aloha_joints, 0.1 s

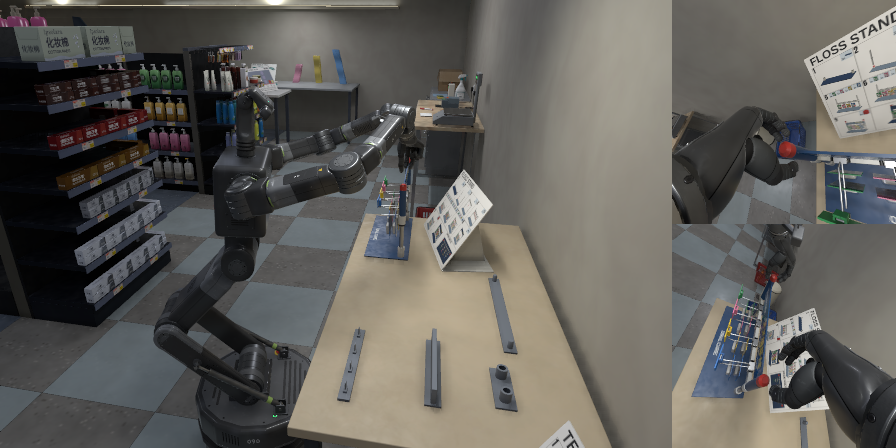R joints 110 12 -74 59 98 -78 -3, 569 25 364, -3 0 -100, 58 82 -2, 42, tips 15 18 124, 23 75 126, 6 75 126, -10 41 66, -21 39 60. L joints 96 39 -62 58 56 -84 27, 663 379 294, -1 2 -100, -97 -26 0, 41, tips 15 -18 124, 24 -75 125, 6 -75 125, -10 -41 62, -22 -39 57. Torso joints 278. Base. Camera 219 -1536 827, 6 91 -40, 100 -6 1
[1.680, 0.688, -1.084, 1.016, 0.984, -1.474, 0.474, 0.43, 0.015, -0.018, 0.124, 0.024, -0.075, 0.125, 0.006, -0.075, 0.125, -0.010, -0.041, 0.062, -0.022, -0.039, 0.057, 1.915, 0.204, -1.298, 1.033, 1.719, -1.369, -0.055, 0.44, 0.015, 0.018, 0.124, 0.023, 0.075, 0.126, 0.006, 0.075, 0.126, -0.010, 0.041, 0.066, -0.021, 0.039, 0.060, 0.278, 0.000, 0.000, 0.000]

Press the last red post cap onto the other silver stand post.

[1.692, 0.683, -1.082, 1.007, 0.984, -1.482, 0.467, 0.43, 0.015, -0.018, 0.124, 0.024, -0.074, 0.125, 0.006, -0.075, 0.125, -0.010, -0.041, 0.063, -0.021, -0.039, 0.059, 1.915, 0.204, -1.298, 1.034, 1.719, -1.369, -0.055, 0.44, 0.015, 0.018, 0.124, 0.023, 0.075, 0.126, 0.006, 0.075, 0.126, -0.010, 0.041, 0.066, -0.021, 0.039, 0.060, 0.278, 0.000, 0.000, 0.000]
